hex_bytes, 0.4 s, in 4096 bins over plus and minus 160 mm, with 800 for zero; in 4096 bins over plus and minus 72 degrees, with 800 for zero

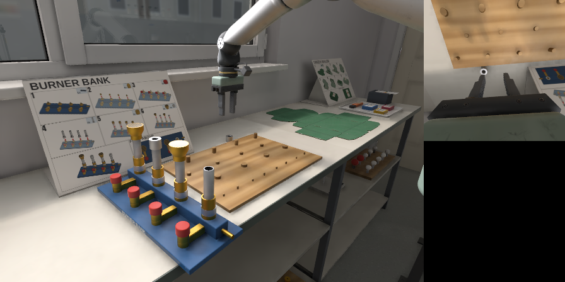R 56 224 879, 0 100 0, -75 0 -67, 41. Base. Camera 358, 0 36 93, 100 -1 0

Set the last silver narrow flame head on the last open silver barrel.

6E861FB69800800800A0E800800800
